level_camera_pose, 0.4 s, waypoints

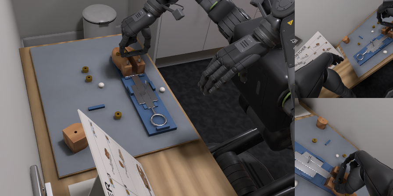R 11 601 818, -1 100 -1, -92 -1 -39, 42, tips 15 7 125, 16 82 126, 6 45 63, -10 42 56, -22 42 51. L 238 509 597, 0 100 0, 95 0 30, 96, tips 15 12 123, 21 -106 124, 4 -106 125, -13 -107 122, -28 -104 102. Camera 718, 6 70 71, 100 -9 0
R503650455499600499408499461042t500500500i500500500m500500500r500500500l500500500 L560627399500600500595500530096t500500500i500500500m500500500r500500500l500500500

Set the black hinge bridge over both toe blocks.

R503653455499600499407499462027t501518499i501483498m500499501r500499501
